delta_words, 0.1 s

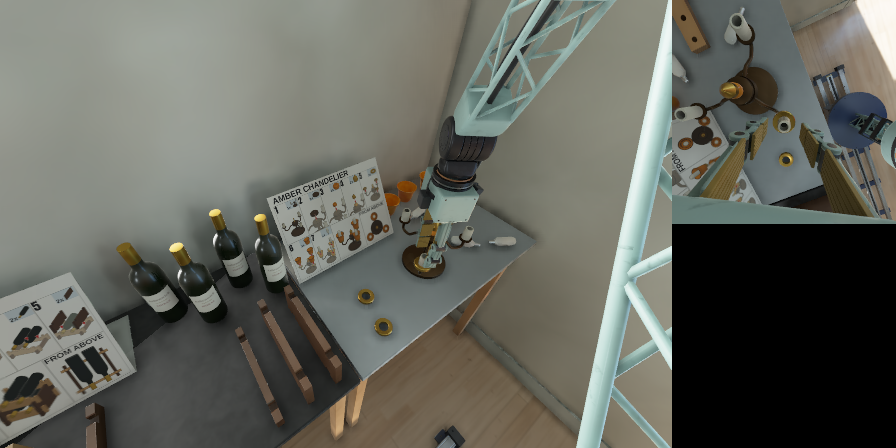R 257 596 515, 0 100 0, 5 0 -100, 64. Base. Camera 780, 0 69 72, 100 0 0

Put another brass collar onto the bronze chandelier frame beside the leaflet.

R left 22 down 12 near 4 tipaway 0 open 5 B500500500
